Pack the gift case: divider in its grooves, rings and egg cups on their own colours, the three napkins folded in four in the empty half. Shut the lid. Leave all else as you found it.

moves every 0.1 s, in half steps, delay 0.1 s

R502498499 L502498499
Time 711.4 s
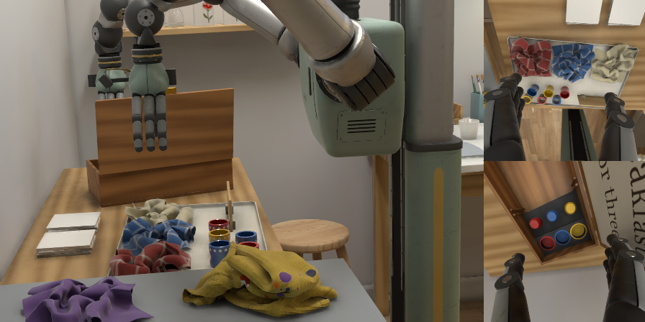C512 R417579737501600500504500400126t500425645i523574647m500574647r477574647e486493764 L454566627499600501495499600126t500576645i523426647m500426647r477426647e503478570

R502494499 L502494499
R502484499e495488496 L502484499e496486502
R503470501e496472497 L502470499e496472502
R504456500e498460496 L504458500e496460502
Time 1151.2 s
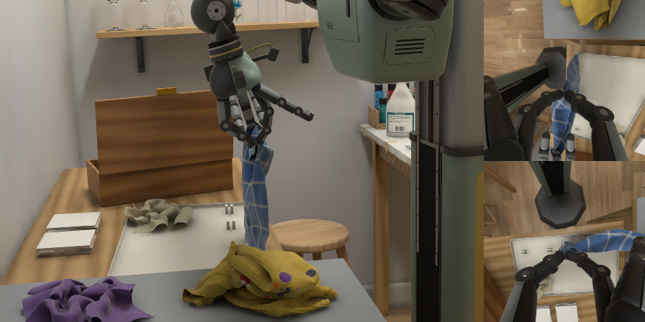C512 R503563636526597501505500400000t500492644i523601631m500509646r477601631e469471705 L503562590526597501403526495000t500509644i523397629m500491646r477399631e520463530

hold
hold
hold
hold
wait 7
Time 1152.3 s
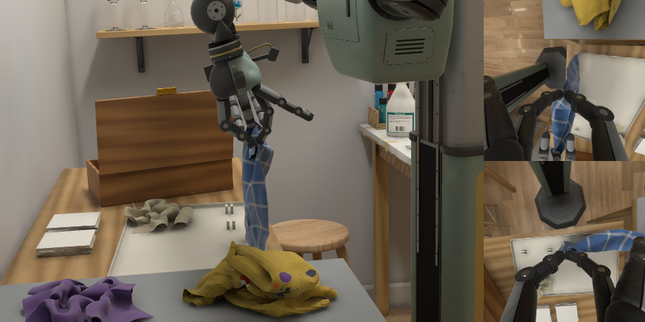C512 R503563636526597501505500400000t500492644i523601631m500509646r477601631e469471705 L503562590526597501403526495000t500509644i523397629m500491646r477399631e520463530

hold
hold
hold
hold
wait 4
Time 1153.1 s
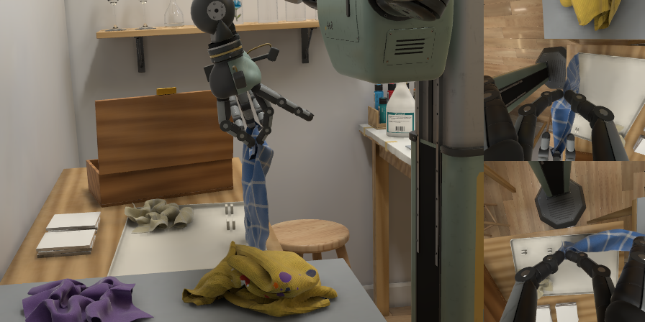C512 R503563636526597501505500400000t500492644i523601631m500509646r477601631e469471705 L503562590526597501403526495000t500509644i523397629m500491646r477399631e520463530

hold
hold
hold
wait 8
R479488500499500507500 L478500501499500507500
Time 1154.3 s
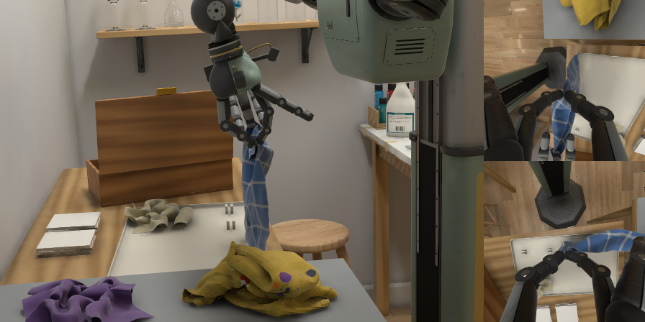C512 R503563636526597501505500400000t500492644i523601631m500509646r477601631e469471705 L503562590526597501403526495000t500509644i523397629m500491646r477399631e520463530

R454478500500500513500 L454504500499500512500
R445476500500500516500e513466502 L447506499499502514500
R445478500500500516500e520452499 L445508500500502516500
R444478498500500516500e518456499 L444506498501500518500
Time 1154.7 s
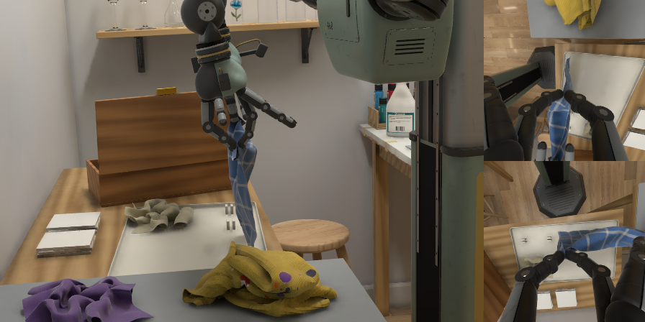C512 R494559636517599501505500400000t500492644i523601631m500509646r477601631e471467706 L493563589518598500402518496000t500509644i523397629m500491646r477399631e519463532

R442478497500500516500e512470498 L442504497500500516500
R437484497500500516500e508482498 L437502497498500517500
R434490499498500517500e507488496 L434502499499500519500
R434496499499500519500 L434500499499500519500
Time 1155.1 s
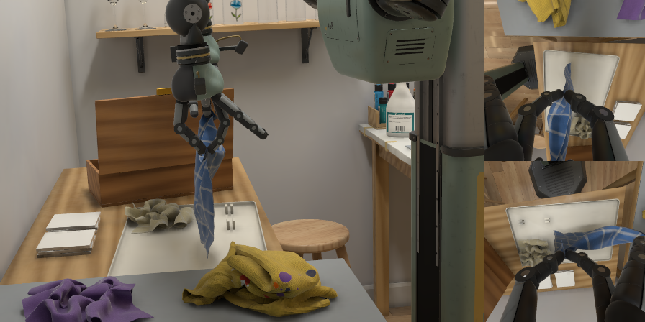C512 R480556635506600500505500400000t500492644i523601631m500509646r477601631e474459705 L479564589505600500400505496000t500509644i523397629m500491646r477399631e517463534

R431496498499500519500 L431498498499500519500
R433498497501500518500 L431498498499500519500e488500516
R430498497499500519500 L430498497499500519500e488500516
R433498497499500519500 L435498497500500516500e487504514
